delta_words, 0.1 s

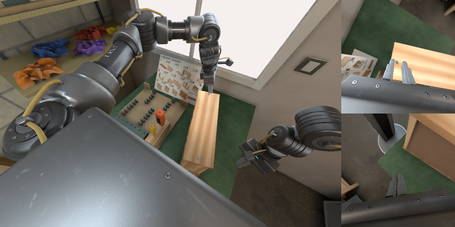R 293 517 98, -22 97 -12, -47 0 88, 0. L 219 436 463, 30 95 -9, -30 0 -96, 20. Base. Head 34 55. Camera 761, 0 82 57, 100 0 0

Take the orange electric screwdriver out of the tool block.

R left 1 open 5 L left 28 up 8 near 7 cw 2 tipleft 1 open 40 B500500500
